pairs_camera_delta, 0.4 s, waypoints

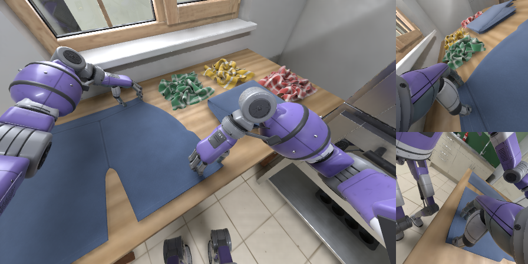R 37 103 410, -4 60 80, -88 37 -31, 56, tips 15 11 124, 21 82 126, 4 82 125, -12 83 122. L -291 -139 584, 4 56 83, -81 50 -30, 55, tips 15 -12 124, 21 -82 125, 4 -82 125, -13 -82 122. Base. Head -9 54. Camera 1214, 0 -58 -81

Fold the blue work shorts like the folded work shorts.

R: position x=+0 y=+3 z=+4 grip=-1 thumb thumb_x=+0 thumb_y=+1 thumb_z=-1 index index_x=+0 index_y=+0 index_z=+0 middle middle_x=+0 middle_y=+0 middle_z=+0 ring ring_x=+0 ring_y=-1 ring_z=+0 | L: position x=+0 y=+3 z=+4 grip=+1 thumb thumb_x=+0 thumb_y=+0 thumb_z=+0 index index_x=+1 index_y=+0 index_z=+1 middle middle_x=+0 middle_y=+0 middle_z=+0 ring ring_x=+0 ring_y=+0 ring_z=+0 | base forward=+0 left=+0 turn_left=+0.0 | head pan=-0.1 tilt=-0.1
